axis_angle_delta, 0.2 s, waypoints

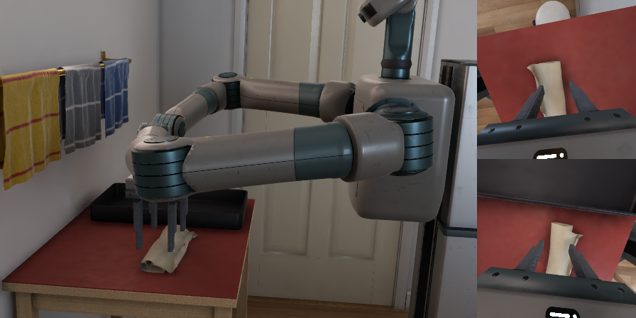R 584 -87 42, 0 0 -100, -100 0 0, 65. L 584 48 41, 0 1 -100, 100 0 0, 65. Base. Camera 272 1220 539, 10 -97 -23, -99 -11 3

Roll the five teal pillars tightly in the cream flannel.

right position: -0.2 0.0 -1.0; rotation: -0.09 -0.99 0.11 0.1
left position: -0.2 0.0 -1.0; rotation: -0.32 -0.91 -0.26 0.2
base: 0.0 0.0 0.0
